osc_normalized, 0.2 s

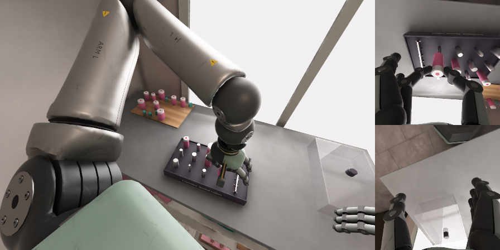R 453 -253 149, 0 0 -100, 0 100 0, 126, tips 0 -75 145, 23 74 147, 0 74 147, -23 74 147. L 392 129 151, 20 3 -98, -26 96 -2, 18, tips 0 19 144, 23 -77 145, 0 -16 146, -23 -78 145. Base. Head 40 44. Camera 117 53 589, 55 47 -69, 65 -76 0

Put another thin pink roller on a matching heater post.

[0.000, 0.000, 0.000, 0.000, 0.000, 0.000, -1.00, 0.000, 0.000, 0.000, 0.000, 0.000, 0.000, 0.000, 0.000, 0.000, 0.000, 0.000, 0.000, 0.000, 0.000, -0.010, 0.000, 0.000, 0.000, 0.95, 0.000, 0.000, 0.000, 0.000, 0.000, 0.000, 0.000, 0.000, 0.000, 0.000, 0.000, 0.000, 0.000, 0.000, 0.000, 0.000, 0.000]
